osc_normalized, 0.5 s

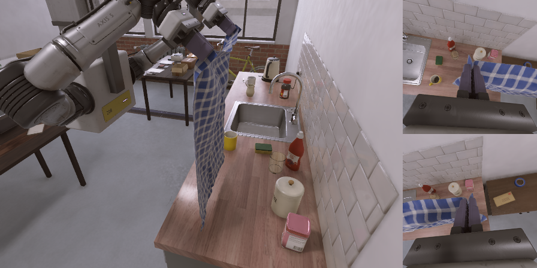R 563 -253 1600, 76 -1 -65, 0 -100 1, 3. L 563 96 1600, 76 0 -64, 0 -100 0, 3. Camera 711 -781 1722, -24 81 -54, 96 28 -1

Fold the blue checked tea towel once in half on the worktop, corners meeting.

[0.637, 0.006, -0.017, 0.000, 0.000, 0.000, 0.89, 0.638, 0.000, -0.016, 0.000, 0.000, 0.000, 0.89]
